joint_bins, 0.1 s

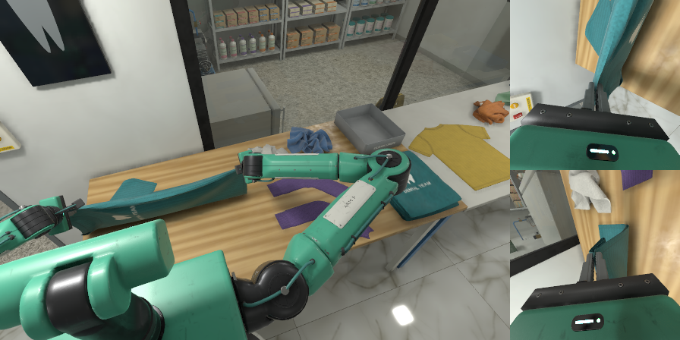R joints 114 68 -122 128 -132 58 -15, 585 -324 230, 68 0 -73, -73 0 -68, 5. L joints 94 66 -98 127 48 -66 -19, 594 295 232, 69 -1 -72, -72 0 -69, 4. Torso joints 648. Base. Camera -97 -156 990, 64 -20 -74, -32 -95 -2

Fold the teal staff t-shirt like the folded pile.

126 130 126 132 124 129 130 16 126 130 126 132 126 127 130 3 128 128 128 128
